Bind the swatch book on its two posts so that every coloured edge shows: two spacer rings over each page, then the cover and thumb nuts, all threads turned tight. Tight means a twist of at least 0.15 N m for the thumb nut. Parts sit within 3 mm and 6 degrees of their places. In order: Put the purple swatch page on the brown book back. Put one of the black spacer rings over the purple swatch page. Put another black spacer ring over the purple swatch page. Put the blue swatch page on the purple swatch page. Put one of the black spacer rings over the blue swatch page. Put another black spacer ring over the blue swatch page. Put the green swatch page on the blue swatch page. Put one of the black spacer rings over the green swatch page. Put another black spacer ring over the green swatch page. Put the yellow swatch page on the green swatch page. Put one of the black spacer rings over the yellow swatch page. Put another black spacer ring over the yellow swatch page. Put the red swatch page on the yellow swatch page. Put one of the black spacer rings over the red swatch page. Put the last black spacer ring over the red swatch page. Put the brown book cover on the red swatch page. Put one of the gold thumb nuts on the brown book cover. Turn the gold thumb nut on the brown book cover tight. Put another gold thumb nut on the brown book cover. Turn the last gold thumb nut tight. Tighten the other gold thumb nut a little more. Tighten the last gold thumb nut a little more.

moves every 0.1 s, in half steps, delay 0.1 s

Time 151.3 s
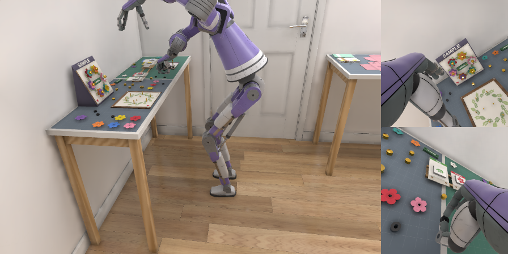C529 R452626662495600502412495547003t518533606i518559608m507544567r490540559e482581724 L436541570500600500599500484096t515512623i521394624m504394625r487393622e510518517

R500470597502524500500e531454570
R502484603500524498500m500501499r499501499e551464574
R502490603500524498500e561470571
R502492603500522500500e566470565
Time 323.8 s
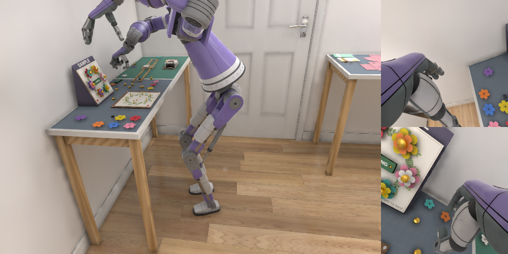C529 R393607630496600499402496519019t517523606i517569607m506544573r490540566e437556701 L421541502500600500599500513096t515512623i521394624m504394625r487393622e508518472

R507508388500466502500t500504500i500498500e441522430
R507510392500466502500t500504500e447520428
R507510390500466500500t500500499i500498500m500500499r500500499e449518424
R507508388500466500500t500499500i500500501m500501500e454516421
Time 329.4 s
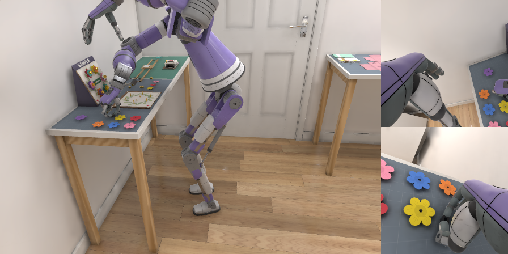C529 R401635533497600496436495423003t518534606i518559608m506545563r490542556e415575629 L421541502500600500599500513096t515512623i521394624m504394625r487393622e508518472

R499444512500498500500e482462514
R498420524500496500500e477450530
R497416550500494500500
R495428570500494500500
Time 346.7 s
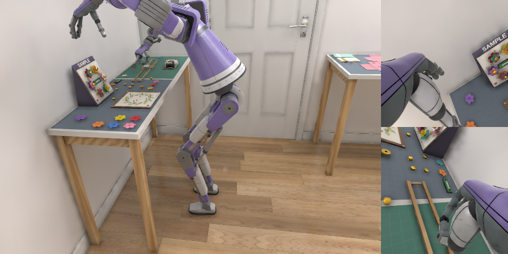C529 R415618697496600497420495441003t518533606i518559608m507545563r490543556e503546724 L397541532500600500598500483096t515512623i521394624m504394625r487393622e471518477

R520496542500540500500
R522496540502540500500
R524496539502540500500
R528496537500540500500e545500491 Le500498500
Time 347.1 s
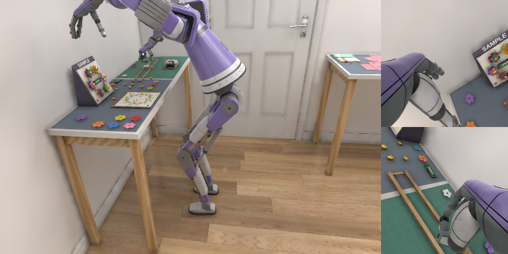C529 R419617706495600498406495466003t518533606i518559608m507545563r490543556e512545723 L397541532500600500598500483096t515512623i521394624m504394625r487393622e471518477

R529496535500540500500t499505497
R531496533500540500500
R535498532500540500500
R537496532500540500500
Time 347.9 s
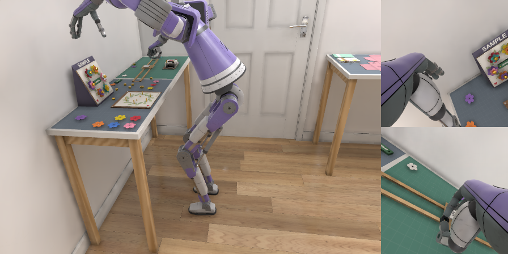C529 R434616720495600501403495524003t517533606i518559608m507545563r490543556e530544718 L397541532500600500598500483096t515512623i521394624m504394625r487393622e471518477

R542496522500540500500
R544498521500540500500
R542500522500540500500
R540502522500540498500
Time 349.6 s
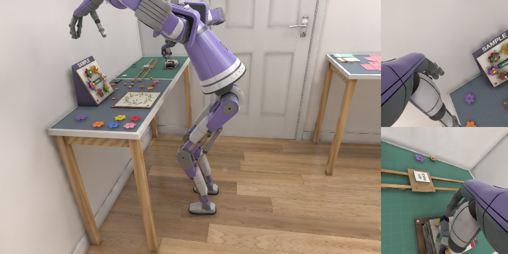C529 R453619729498600505433495574003t517533606i518559608m507545563r490543556e543550711 L397541532500600500598500483096t515512623i521394624m504394625r487393622e471518478

R498504502
R500504504
R500506504
R500506504
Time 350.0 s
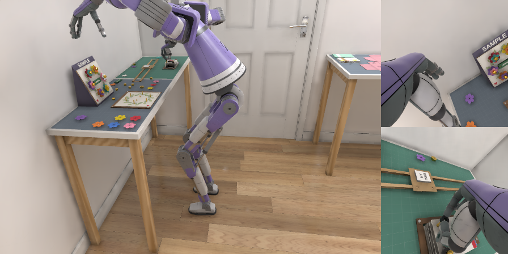C529 R452620729498600505433495574003t517533606i518559608m507545563r490543556e542550711 L397541532500600500598500483096t515512623i521394624m504394625r487393622e471518478

R500504504
R500504502
R500506500
R500510498
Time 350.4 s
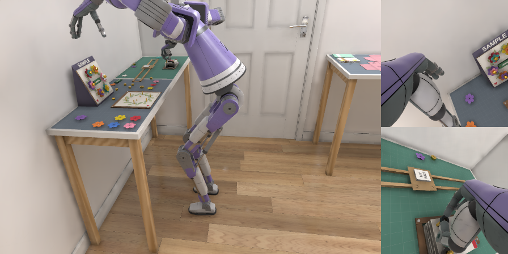C529 R453621730498600505433495574003t517533606i518559608m507545563r490543556e542550712 L397541532500600500598500483096t515512623i521394624m504394625r487393622e471518478

R500512498
R500512498
R500510500
R500510500
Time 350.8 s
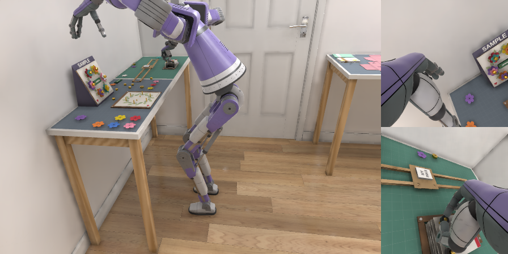C529 R453623730498600505433495574003t517533606i518559608m507545563r490543556e541550712 L397541532500600500598500483096t515512623i521394624m504394625r487393622e471518478

R500512500
R500512500
R500512500
hold
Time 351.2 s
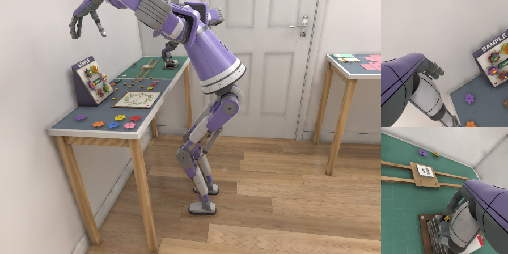C529 R453626730498600505433495574003t517533606i518559608m507545563r490543556e540550713 L397541532500600500598500483096t515512623i521394624m504394625r487393622e471518478

R500500500
hold
hold
hold
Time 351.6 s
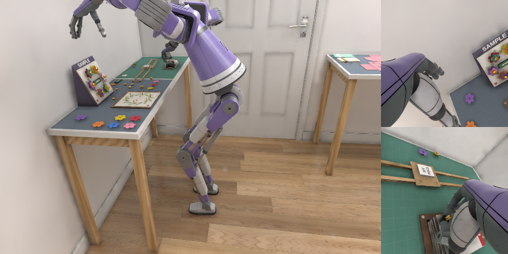C529 R452626730498600505433495574003t517533606i518559608m507545563r490543556e540550713 L397541532500600500598500483096t515512623i521394624m504394625r487393622e471518478

hold
hold
Rt499504498i502492496
hold
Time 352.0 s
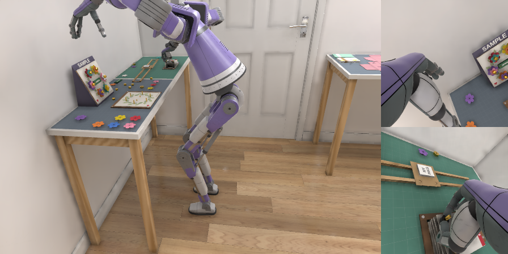C529 R452626730498600505433495574003t517533606i518559608m507545563r490543556e540550713 L397541532500600500598500483096t515512623i521394624m504394625r487393622e471518478

hold
hold
hold
Ri501493496
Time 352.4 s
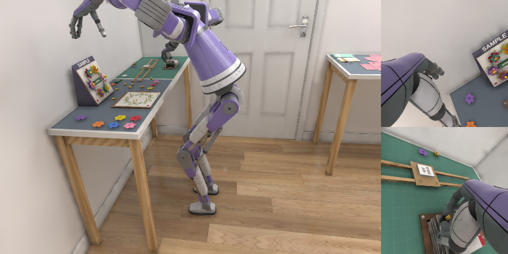C529 R452626730498600505433495574003t517533606i519559608m507545563r490543556e540550713 L397541532500600500598500483096t515512623i521394624m504394625r487393622e471518478

Rt500502499i500496498
Rt500499500i499500500
R500500500i500501500
Rt500498500i500502500
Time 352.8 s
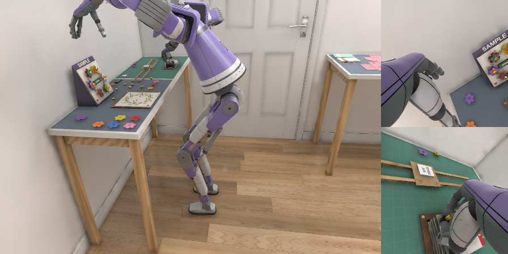C529 R452626730498600505433495574004t517533606i518559608m507545563r490543556e540550713 L397541532500600500598500483096t515512623i521394624m504394625r487393622e471518478

Rt500497500i500502500
Rt500496501i500503500
Rt500492501i499511500m500499504r500498504
Rt499487501i498515499m500500506r500497506
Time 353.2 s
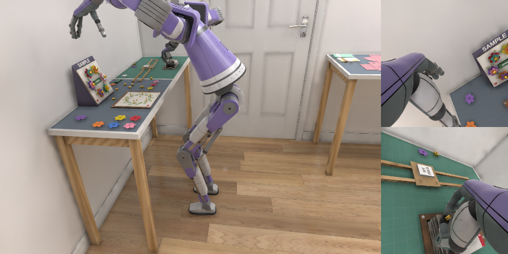C529 R452626730498600505433495574009t516529606i519562608m507545563r490543556e540550713 L397541532500600500598500483096t515512623i521394624m504394625r487393622e471518478

Rt498485502i498514499m500500506r500497507
Rt497485501m500500506r500499506
Rt498489500i499503500m500499505
Rt499491499
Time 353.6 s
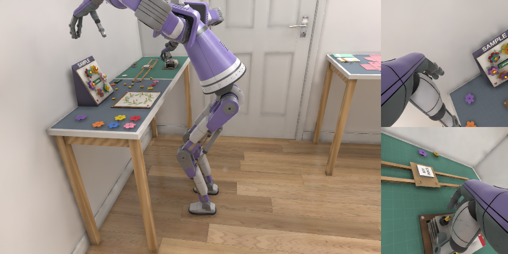C529 R452626730498600505433495574031t514514608i517578607m507544571r490540564e540550713 L397541532500600500598500483096t515512623i521394624m504394625r487393622e471518478

Rt501494499m500500502r500500501
R500500500t502503499
R500482500t502506499
R500458500t502506499
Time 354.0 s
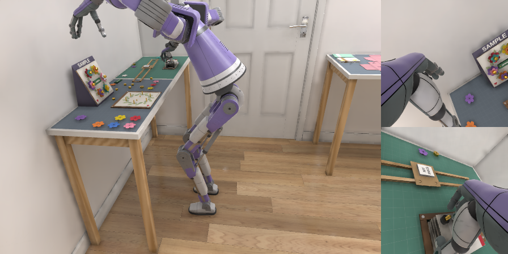C529 R453626730498600504433495574035t515511608i516578608m507544574r490540565e540550713 L397541532500600500598500483096t515512623i521394624m504394625r487393622e471518478

R486442503500490498500
R465436508500476498500
R438448514498466498500
R422474518498462498500e445494531
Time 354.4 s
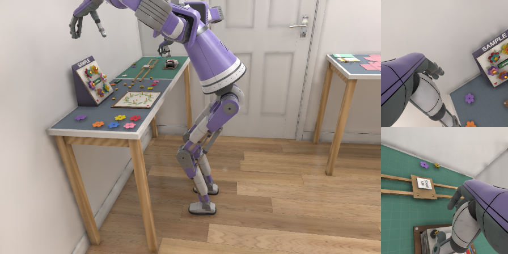C529 R448614731498600504425496566030t516515607i516578608m507544574r490540565e541547713 L397541532500600500598500483096t515512623i521394624m504394625r487393622e471518478

R411492521498462500500e428498533
R409498523498462500500e422498532
R411504521498462500500
R411508521498462500500
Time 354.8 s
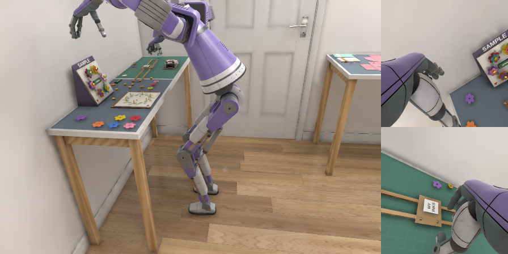C529 R429612735499600502410498543030t516515607i516578608m507544574r490540565e527546719 L397541532500600500598500483096t515512623i521394624m504394625r487393622e471518478

R422530518498462498500
R440556514498462498500
R463570508500468500500
R485566507500480500500
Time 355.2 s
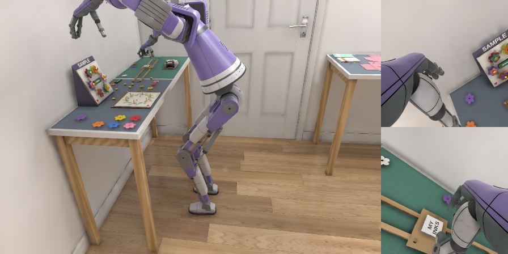C529 R414620738500600499401500516030t516515607i516578608m507544574r490540565e508546723 L397541532500600500598500483096t515512623i521394624m504394625r487393622e471518478

R498546504
R500522500
hold
hold
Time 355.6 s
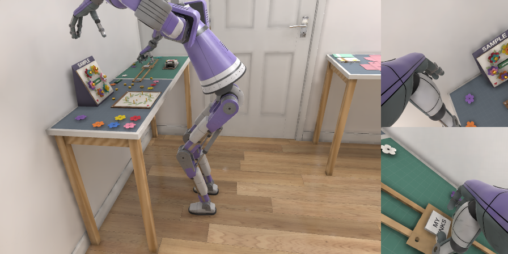C529 R413628738500600499401500511030t516515607i516578608m507544574r490540565e502547724 L397541532500600500598500483096t515512623i521394624m504394625r487393622e471518478

R502502500
R502514500
R502526500
R500530500
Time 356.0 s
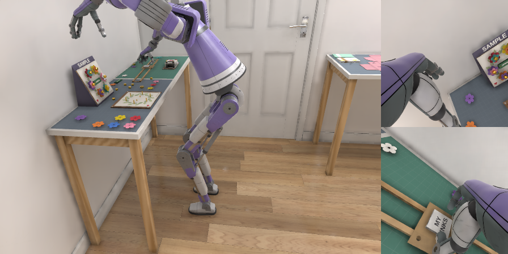C529 R414630738500600500401500511030t516515607i516578608m507544574r490540565e502547724 L397541532500600500598500483096t515512623i521394624m504394625r487393622e471518478

R500526500
R500514500
hold
hold
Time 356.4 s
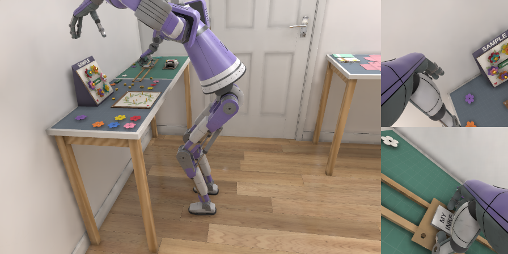C529 R413634738500600499401500511030t516516607i516578608m507544574r490540565e500548724 L397541532500600500598500483096t515512623i521394624m504394625r487393622e471518478

hold
Rt500504499i500495500
hold
Rt500505499i500495500
Rt500504500i500495500
Ri500495500
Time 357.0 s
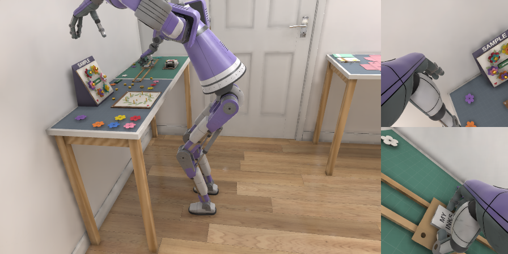C529 R414634738500600500401500511024t516519606i516574607m507544574r490540565e500548724 L397541532500600500598500483096t515512623i521394624m504394625r487393622e471518478

Rt500499500i500499500
Rt500502499i500498499m500500499r500501499
Rt500505499i501495498m500500497r500500497
hold
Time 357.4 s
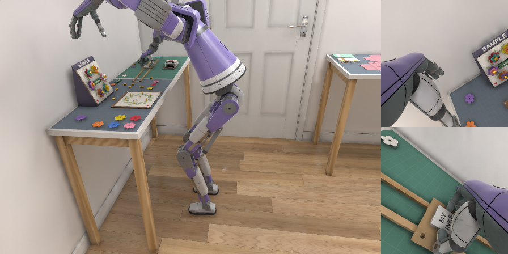C529 R414634738500600500401500511023t516520606i517572608m507544574r490540565e500548724 L397541532500600500598500483096t515512623i521394624m504394625r487393622e471518478

Rt501506498i501493498m500500497r500500497
Rt501507498m500500497r500500497
Rm500500497
Rm500500497r500500497
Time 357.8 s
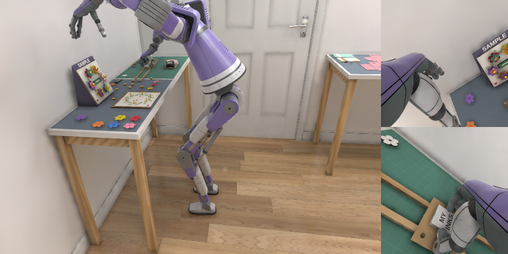C529 R414634738500600500401501511021t517521606i517571607m507544570r490540561e500548724 L397541532500600500598500483096t515512623i521394624m504394625r487393622e471518478

R500498500m500500497
R500496500m500500497r500501497
R500492500
R498488500m500500497
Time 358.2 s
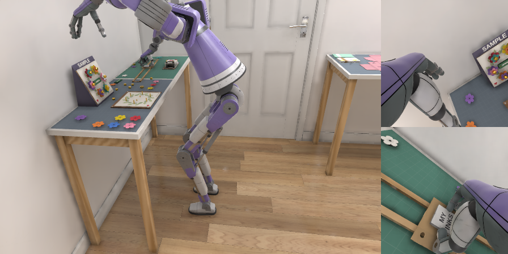C529 R414634738500600500401500511021t517521606i517572607m507544566r490540558e500548724 L397541532500600500598500483096t515512623i521394624m504394625r487393622e471518478

R500484500m500501498r500501499
R500478500
R500470498500508500500
R502460498500522500500m500500499r500502499
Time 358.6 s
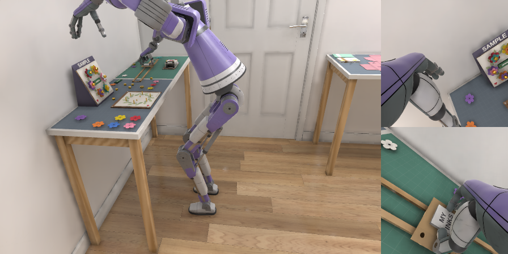C529 R414631738500600500401500511022t517521606i517572607m507545563r490542556e501548724 L397541532500600500598500483096t515512623i521394624m504394625r487393622e471518478

R504454498500534500500
R508454501500538500500
R512454501500540500500
R520456502500540500500
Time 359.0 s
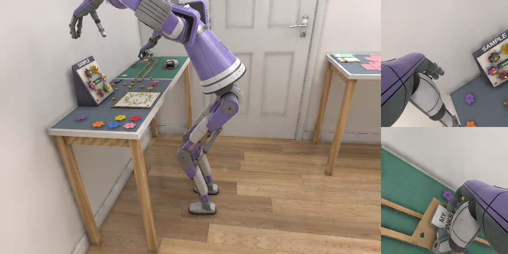C529 R414622738500600500405500531022t517521606i517572607m507545562r490544556e506546724 L397541532500600500598500483096t515512623i521394624m504394625r487393622e471518478

R526464503500540500500
R536472502500540500500
R542480502500540500500
R546490503500540500500e533504491
